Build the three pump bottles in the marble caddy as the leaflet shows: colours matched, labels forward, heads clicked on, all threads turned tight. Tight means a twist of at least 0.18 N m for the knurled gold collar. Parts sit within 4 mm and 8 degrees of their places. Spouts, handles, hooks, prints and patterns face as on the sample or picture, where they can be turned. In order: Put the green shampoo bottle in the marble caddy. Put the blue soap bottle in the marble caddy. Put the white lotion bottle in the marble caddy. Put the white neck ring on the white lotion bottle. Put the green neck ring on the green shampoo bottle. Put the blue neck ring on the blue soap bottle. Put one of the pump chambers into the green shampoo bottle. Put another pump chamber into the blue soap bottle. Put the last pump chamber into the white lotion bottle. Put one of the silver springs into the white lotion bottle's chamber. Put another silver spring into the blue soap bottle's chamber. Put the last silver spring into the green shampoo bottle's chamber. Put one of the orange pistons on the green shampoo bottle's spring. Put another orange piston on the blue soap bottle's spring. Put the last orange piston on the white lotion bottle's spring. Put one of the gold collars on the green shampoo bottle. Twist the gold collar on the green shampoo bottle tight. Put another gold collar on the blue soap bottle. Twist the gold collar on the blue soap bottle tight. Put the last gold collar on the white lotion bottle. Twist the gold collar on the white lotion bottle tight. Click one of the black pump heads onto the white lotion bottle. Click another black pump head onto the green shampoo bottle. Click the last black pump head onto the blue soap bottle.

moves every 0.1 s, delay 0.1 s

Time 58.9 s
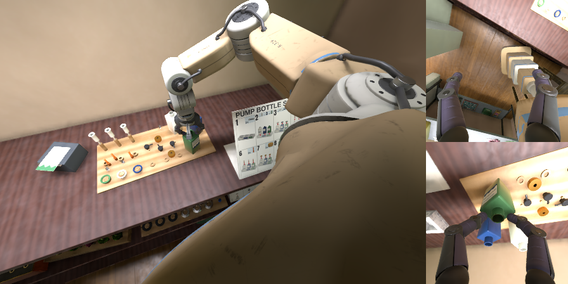C553 R478632363497597526401500489034t500474646i500526646e523534354 L386545231500600500567500574126t500575646i500426647e408477181 E452553

Rt500505500i500495500
Rt500505500i500495500
Rt500505500i500495500
Rt500505500i500495500
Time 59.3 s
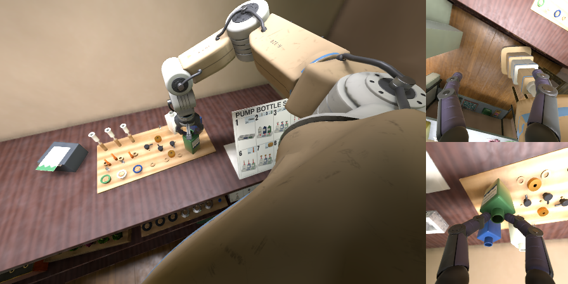C553 R478632363497597526401500489023t500481646i500520647e523535354 L386545231500600500567500574126t500575646i500426647e408477181 E452553

Rt500501500i500498500
Rt500506497i500490496
Rt500511495i500482493
Rt500515493i500477490
R501497499i500479491
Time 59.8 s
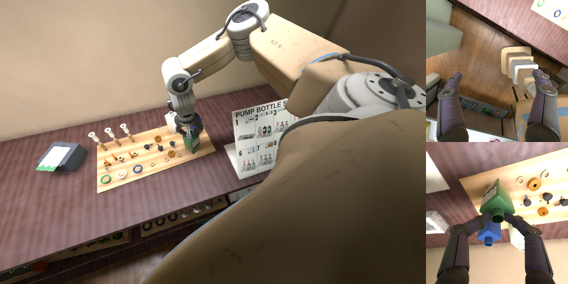C553 R478632363497597526401500489019t500482646i500518646e523535354 L386545231500600500567500574126t500575646i500426647e408477181 E452553

R501490499t500515494i500478491
R501481500
R502467501500501500500
R503455503500502500500e507472500
